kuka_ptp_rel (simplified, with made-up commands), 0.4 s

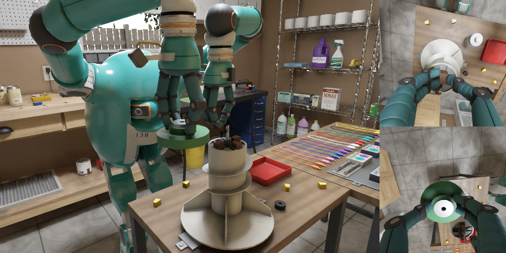R joints 136 49 -92 55 -67 100 35, 625 -167 333, -1 0 -100, -100 0 1, 39, tips 0 -28 144, 12 27 146, -12 30 146. L joints 141 42 -95 80 -60 86 164, 522 10 285, -1 0 -100, -17 99 0, 10, tips 0 15 145, 12 -12 146, -12 -11 146. Torso joints 388. Base. Camera 993 -393 459, -80 53 -29, 56 83 -3

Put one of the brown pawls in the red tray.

R: PTP_REL {A1 -0.01, A2 -0.15, A3 -0.01, A4 -0.24, A5 -0.02, A6 0.04, A7 -0.08}
R: GRIP(24.0)
R: SET_thumb({thumb_x 0.0, thumb_y -1.6, thumb_z 1.1})
L: PTP_REL {A1 -0.06, A2 10.21, A3 1.08, A4 9.26, A5 -1.02, A6 1.16, A7 -6.22}
L: GRIP(0.0)
